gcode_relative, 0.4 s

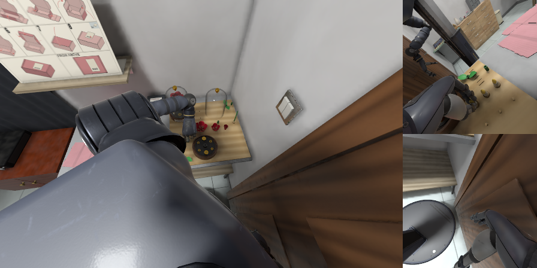R 153 -164 808, -43 0 -90, 89 15 -43, 96, tips 15 -12 123, 21 106 124, 4 106 125, -13 107 122, -28 104 102. L 265 393 837, -6 -6 -100, 65 75 -8, 2, tips 15 -38 124, 24 -54 126, 7 -56 125, -10 -40 59, -21 -40 54. Base. Head 51 60. Camera 92 52 1538, 31 38 -87, 77 -63 0

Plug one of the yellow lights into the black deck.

T2 G91 G1 X8.2 Y-16.6 Z38.9 A0.1 B0.2 C8.5 S0.0
T2 M100 (ring) -0.4 -1.3 -2.2
T2 M100 (little) -0.5 -1.5 -2.0
